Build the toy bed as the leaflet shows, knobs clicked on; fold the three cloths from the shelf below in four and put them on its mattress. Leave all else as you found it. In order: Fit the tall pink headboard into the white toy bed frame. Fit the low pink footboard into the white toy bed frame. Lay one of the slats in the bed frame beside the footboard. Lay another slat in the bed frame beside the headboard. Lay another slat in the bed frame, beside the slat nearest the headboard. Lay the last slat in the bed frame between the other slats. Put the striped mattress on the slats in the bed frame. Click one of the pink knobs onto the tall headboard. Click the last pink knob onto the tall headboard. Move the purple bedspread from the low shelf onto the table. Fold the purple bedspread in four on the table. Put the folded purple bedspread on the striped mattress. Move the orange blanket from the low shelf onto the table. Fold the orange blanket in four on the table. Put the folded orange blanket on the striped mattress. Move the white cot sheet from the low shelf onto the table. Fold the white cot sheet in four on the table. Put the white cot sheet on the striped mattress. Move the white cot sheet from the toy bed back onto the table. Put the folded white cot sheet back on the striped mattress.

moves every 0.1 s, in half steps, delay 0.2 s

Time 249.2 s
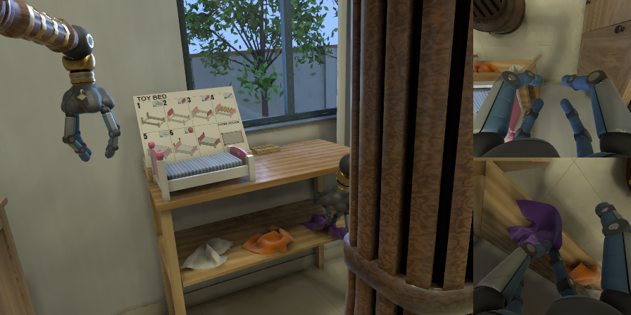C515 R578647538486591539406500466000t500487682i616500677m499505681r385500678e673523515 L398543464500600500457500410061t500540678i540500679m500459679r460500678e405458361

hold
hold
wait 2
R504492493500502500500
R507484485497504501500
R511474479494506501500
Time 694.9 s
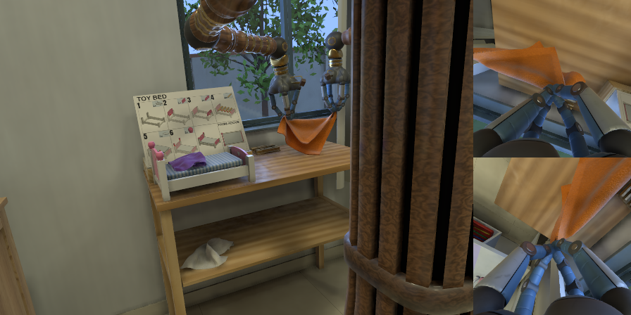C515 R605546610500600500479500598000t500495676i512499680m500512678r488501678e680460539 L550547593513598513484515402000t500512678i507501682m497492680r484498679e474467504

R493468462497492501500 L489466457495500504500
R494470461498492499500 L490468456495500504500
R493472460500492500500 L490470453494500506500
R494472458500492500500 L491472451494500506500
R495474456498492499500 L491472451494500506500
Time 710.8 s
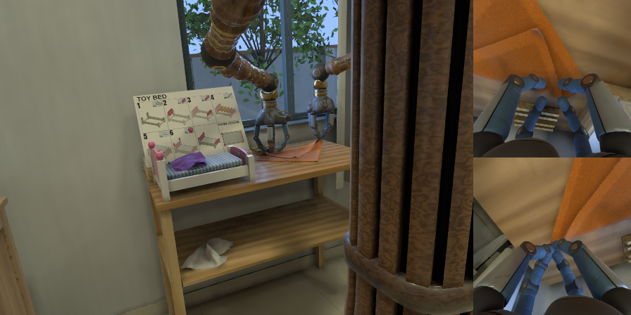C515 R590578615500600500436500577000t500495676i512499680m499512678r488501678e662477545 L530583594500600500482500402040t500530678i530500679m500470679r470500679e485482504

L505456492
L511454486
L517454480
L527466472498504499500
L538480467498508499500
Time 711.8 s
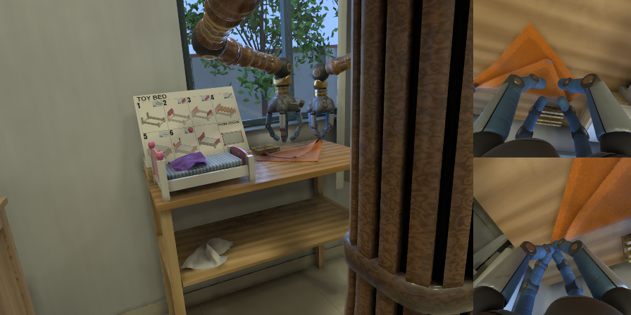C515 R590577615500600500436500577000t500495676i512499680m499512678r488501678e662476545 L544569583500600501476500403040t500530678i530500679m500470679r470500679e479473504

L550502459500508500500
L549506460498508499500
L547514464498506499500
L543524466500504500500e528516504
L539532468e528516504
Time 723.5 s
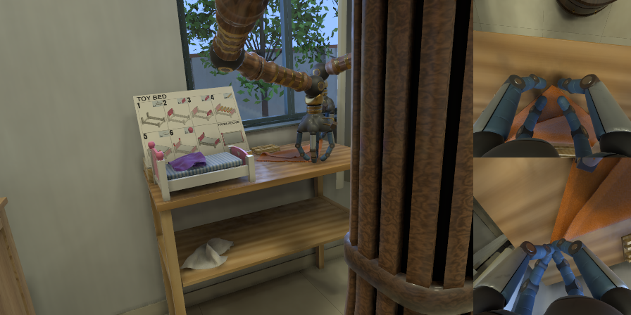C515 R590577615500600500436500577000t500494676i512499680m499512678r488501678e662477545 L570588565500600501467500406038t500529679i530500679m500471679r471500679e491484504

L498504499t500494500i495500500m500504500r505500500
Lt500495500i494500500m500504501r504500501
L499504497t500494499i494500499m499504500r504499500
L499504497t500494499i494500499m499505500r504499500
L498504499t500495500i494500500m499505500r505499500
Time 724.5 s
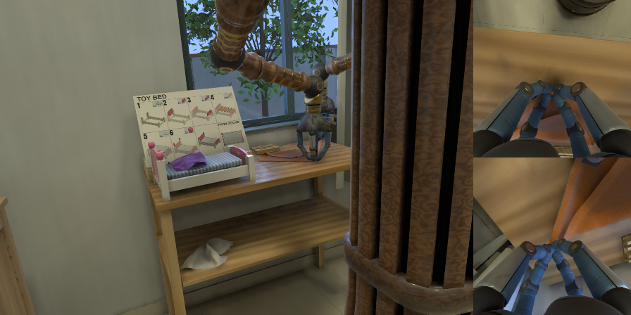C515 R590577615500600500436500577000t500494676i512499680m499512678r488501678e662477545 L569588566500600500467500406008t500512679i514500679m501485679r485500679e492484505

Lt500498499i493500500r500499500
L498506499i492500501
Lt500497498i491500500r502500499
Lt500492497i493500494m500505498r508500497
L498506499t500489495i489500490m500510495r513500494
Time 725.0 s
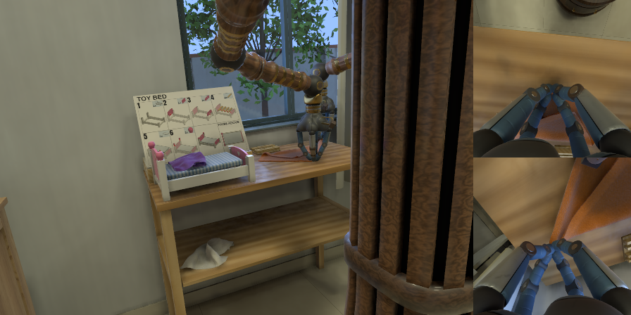C515 R590577615500600500436500577000t500494676i512499680m499512678r488501678e662477545 L569588567500600500467500406008t500511680i508500683m500484679r485501680e492484505

Lt500488494i488500489m500511494r514500493
L498502499
L499502497
Li486502492
hold
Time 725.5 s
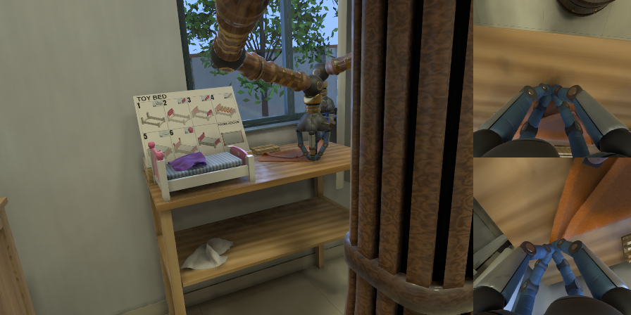C515 R590578615500600500436500577000t500494676i512499680m499512678r488501678e662477545 L569588567500600500467500406003t500509680i510498680m501486678r488500679e492484505

L499504497
hold
hold
hold
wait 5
L499500497t500485491i479502487m499517490r519500488
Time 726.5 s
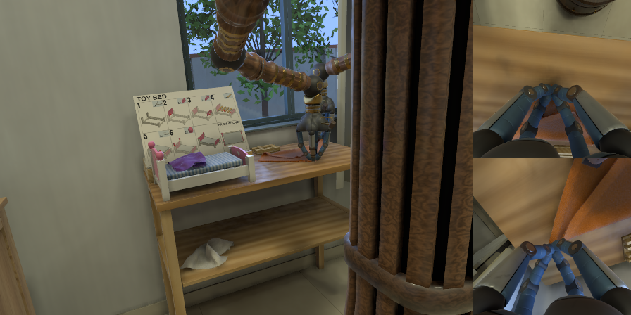C515 R590577615500600500436500577000t500494676i512499680m499512678r488501678e662477545 L569588567500600500467500406003t500509680i510498680m501486678r488500679e492484505

L499496497t500479486i470502479m499526483r528500481
L498490499t500478485i468502477m499527481r530500479
L498482499
L498476499t500479486
L499474497
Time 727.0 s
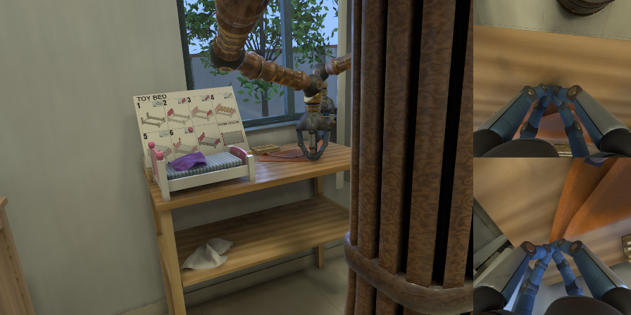C515 R590578615500600500436500577000t500494676i512499680m499512678r488501678e662477545 L569587567500600500467500406001t500507679i509498680m501486678r488500679e492484505

L499472497
L498472499
L498476499
L500480500
L500484500
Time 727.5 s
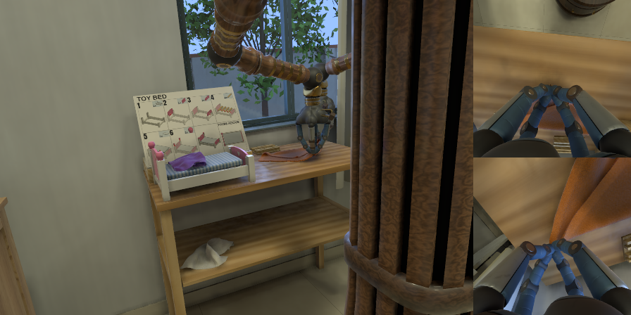C515 R590577615500600500436500577000t500494676i512499680m499512678r488501678e662476545 L569580567500600500467500406001t500507679i509497680m501486678r488500679e490481505

L499488497e507490504
Le506496502
hold
hold
hold
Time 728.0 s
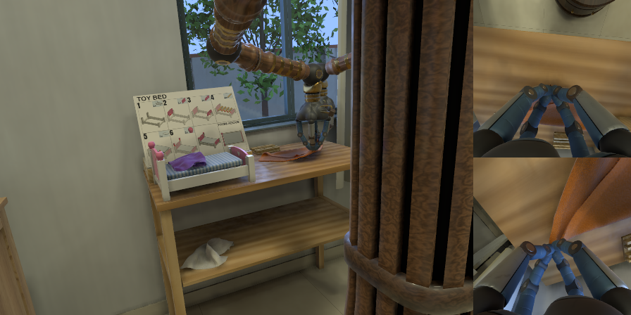C515 R590577615500600500436500577000t500494676i512499680m499512678r488501678e662477545 L569577567500600500467500406001t500507679i509497680m501486678r488500679e489478506

hold
hold
hold
hold
hold
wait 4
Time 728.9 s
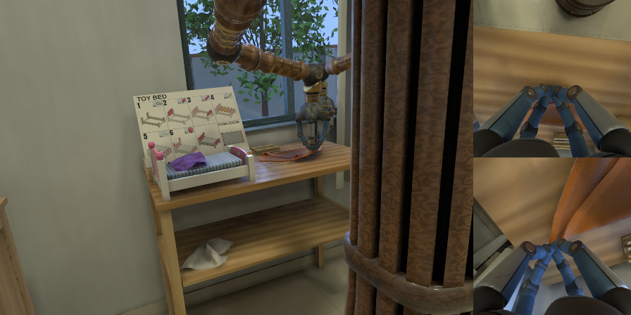C515 R590578615500600500436500577000t500494676i512499680m499512678r488501678e662476545 L569577567500600500467500406001t500507679i509497680m501486678r488500679e489479505

hold
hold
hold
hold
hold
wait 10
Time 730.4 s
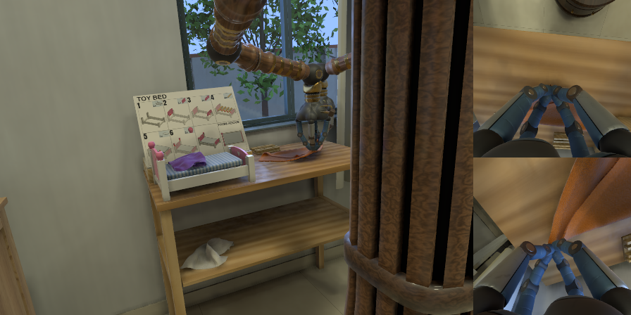C515 R590578615500600500436500577000t500494676i512499680m499512678r488501678e662476545 L569577567500600500467500406001t500507679i509497680m501486678r488500679e489479505

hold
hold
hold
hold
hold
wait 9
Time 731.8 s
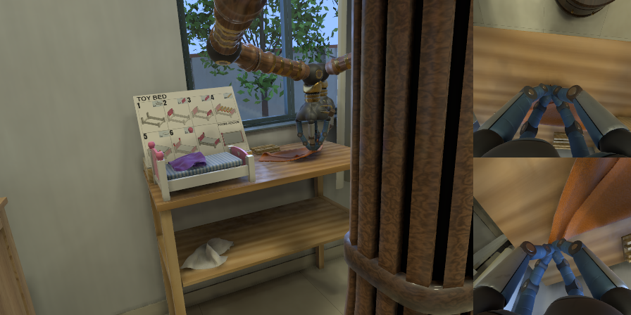C515 R590578615500600500436500577000t500494676i512499680m499512678r488502677e662476545 L569577567500600500467500406001t500507679i509497680m501486678r488500679e489479505

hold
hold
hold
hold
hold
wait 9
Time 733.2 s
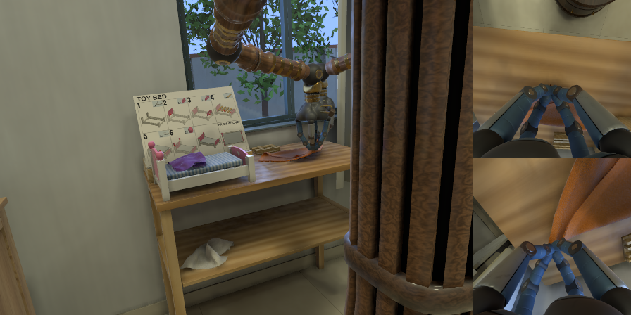C515 R590578615500600500436500577000t500494676i512499680m499512678r489502677e662476545 L569577567500600500467500406001t500507679i509497680m501486678r488500679e489479505

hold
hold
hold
R499490494500502500500 L497490498500502500500
R499480494500504500500 L494484498500504500500
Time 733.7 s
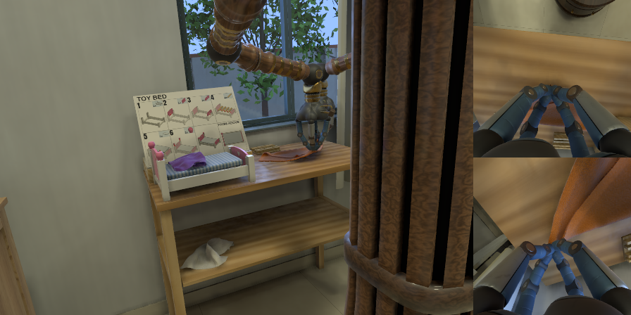C515 R590578615500600500436500577000t500494676i512499680m499512678r489502677e662476545 L569577567500600500467500406001t500507679i509497680m501486678r488500679e489479505

R500470493500506500500 L490476501500506500500
R499462490500506500500 L487468501500508500500
R500452488500508500500 L483460501500510500500
R500446486500510500500 L481456500500510500500e485472502
R498444485500510500500e504470505 L481454500500512500500
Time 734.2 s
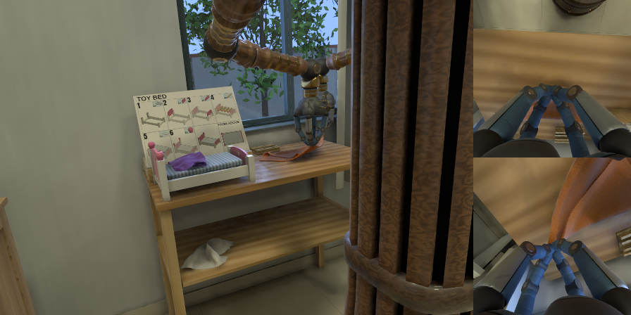C515 R590571613500600500439500580000t500494676i512499680m499512678r489502677e664474544 L567572568500600500462500408001t500507679i509497680m501486678r488500679e487476506

R501444484498510499500 L481452500500512500500
R500446481498510499500 L479452499500512500500
R499450476500510500500 L479454496500512500500
R498450473500510500500 L480454494498512499500
R501450469500510500500 L478454493498512499500
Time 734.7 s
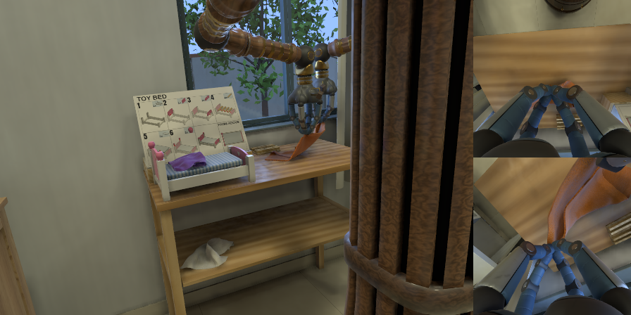C515 R590558610500600500447500585000t500494676i512499680m499512678r489502677e669466544 L562560568500600500453500412001t500507679i509497680m501486678r488500679e481468505

R498452466498510499500e508474498 L478456490500512500500
R498454463498510499500e509476496 L477456488500510500500
R498454463500510500500e513478494 L475456487500512500500
R499456464500510500500 L475456487499512502500
R499456464497510501500 L475458484499512502500e482478495
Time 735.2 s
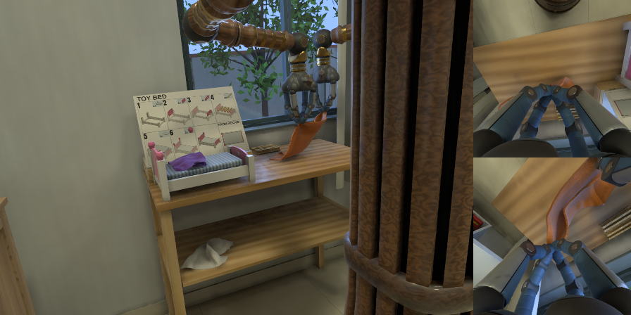C515 R590545602500600500455500589000t500494676i512499680m499512678r489502677e675459542 L556548567500600500443501418001t500507679i509497680m500486678r488500679e474462504

R498454463497512501500e508478495 L476456485500512500500e481474493
R499456461498512499500 L475456487498510499500e479480492
R499456461500510500500 L475454487500512500500e483476494
R500466455498510499500 L476462482499512502500
R500466455498510499500 L479460482500512500500
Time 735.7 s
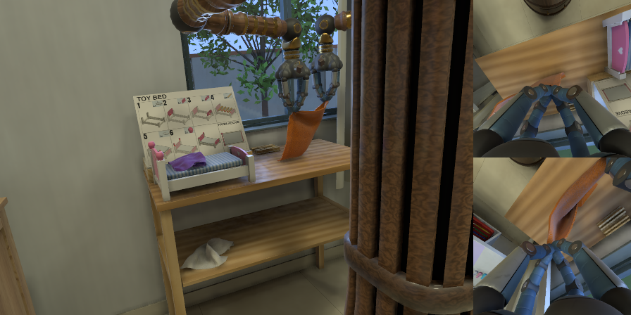C515 R590531591500600500466500594000t500494676i512499680m499512678r489502677e679451539 L549535563500600500433500426001t500507679i509497680m500486678r488500679e466455501

R504470453500510500500 L481460478500512500500
R506476449499510502500 L481464474498512499500
R506478447497510501500e514486490 L484470466497514501500
R506480447498510499500 L487474461499514502500
R504484453500508500500 L490476463500512500500
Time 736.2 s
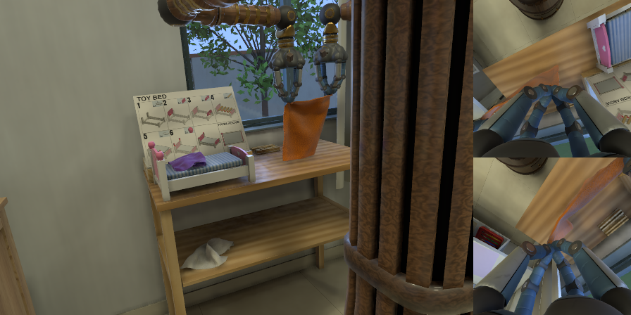C515 R591525580500600501474499597000t500494676i512499680m499512678r489502677e685447535 L544526558500600500426501433001t500507679i509497680m500486678r488500679e459450498

R504488460500508500500 L492482469500510500500e485486490
R502490471498506499500 L495488475500508500500
R501492479497504501500 L495490482498506499500
R500494488 L496494491
L499498494
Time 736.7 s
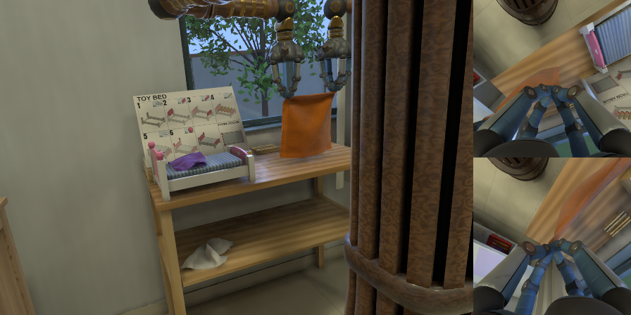C515 R592521568500600501482500598000t500494676i512499680m499512678r489502677e690444532 L542521550500600501419500442001t500507679i509497680m500486678r488500679e453445494

hold
hold
hold
hold
hold
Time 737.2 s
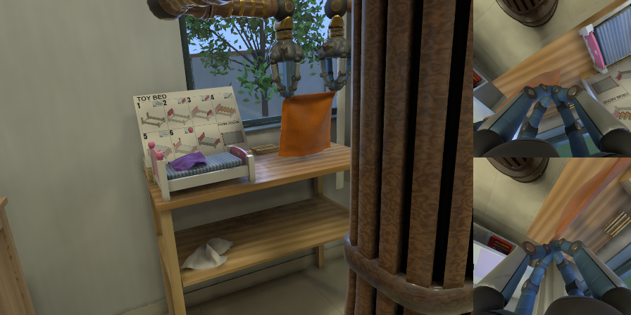C515 R592520567500600499483500599000t500494676i512499680m499512678r489502677e690444531 L542520549500600500418500443001t500507679i509497680m500486678r488500679e453446494

hold
hold
hold
hold
hold
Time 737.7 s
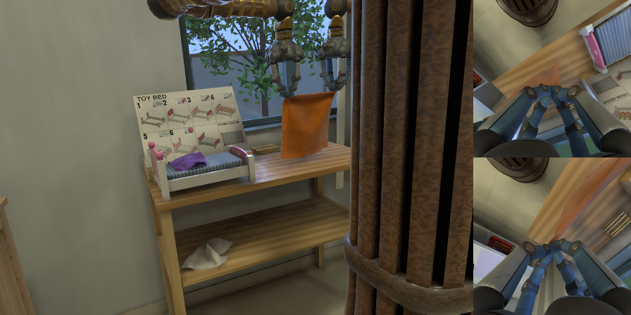C515 R592520567500600499483501599000t500494676i512499680m499512678r489502677e690444531 L542520549500600500418500443001t500507679i509497680m500486678r488500679e453446494

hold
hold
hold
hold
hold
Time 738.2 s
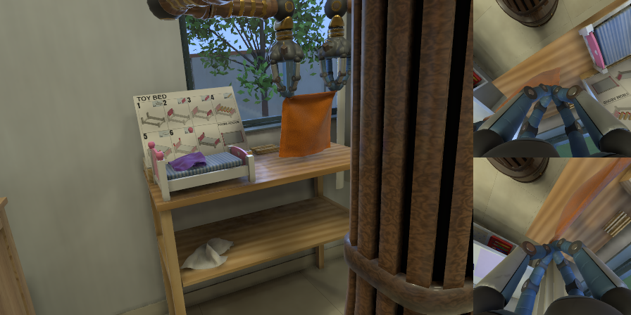C515 R592520567500600499483500599000t500494676i512499680m499512678r489502677e690444531 L542520549500600500418500443001t500507679i509497680m500486678r488500679e453446494

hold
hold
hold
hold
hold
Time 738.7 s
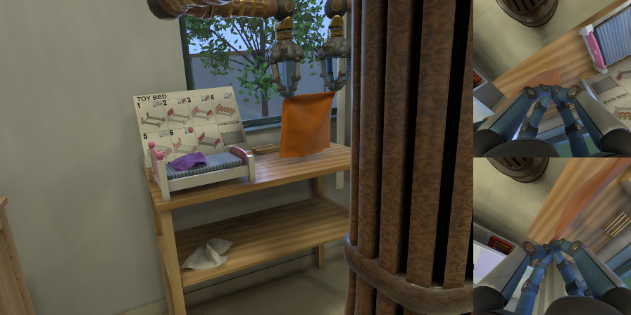C515 R592520567500600499483500599000t500494676i512499680m499512678r489502677e690444531 L542520549500600500418500443001t500507679i509497680m500486678r488500679e453446494

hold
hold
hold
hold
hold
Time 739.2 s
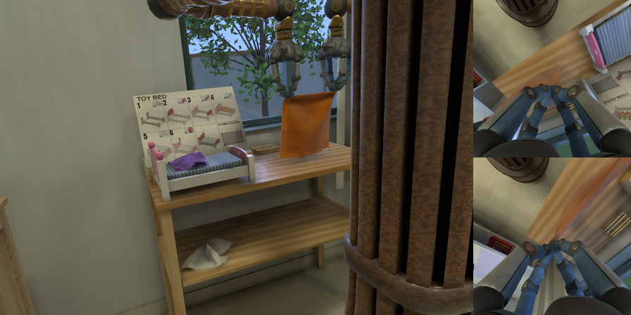C515 R592520567500600499483500599000t500494676i512499680m499512678r489502677e690444531 L542520549500600500418500443001t500507679i509497680m500486678r488500679e453446494

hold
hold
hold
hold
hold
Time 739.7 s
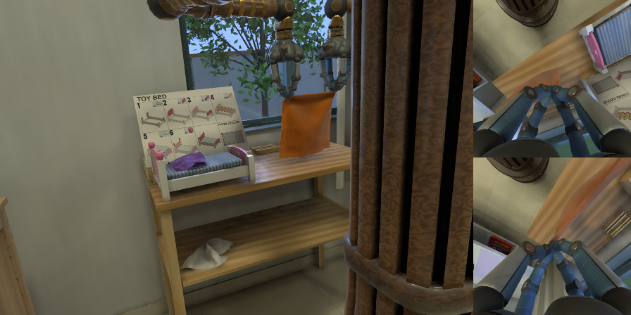C515 R592520567500600499483500599000t500494676i512499680m499512678r489502677e690444531 L542520549500600500418500443001t500507679i509497680m500486678r488500679e453446494

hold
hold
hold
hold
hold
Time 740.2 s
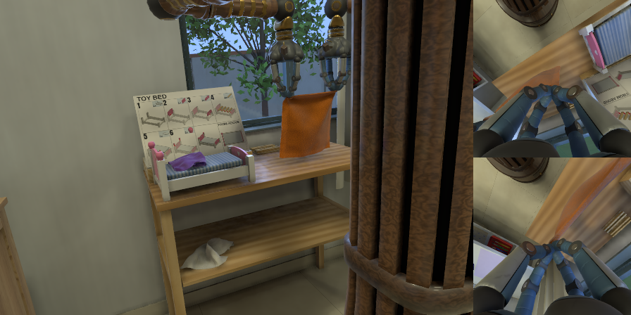C515 R592520567500600499483500599000t500494676i512499680m499512678r489502677e690444531 L542520549500600500418500443001t500507679i509497680m500486678r488500679e453446494

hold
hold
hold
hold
R499504494 L499504494
R500512493 L500512493
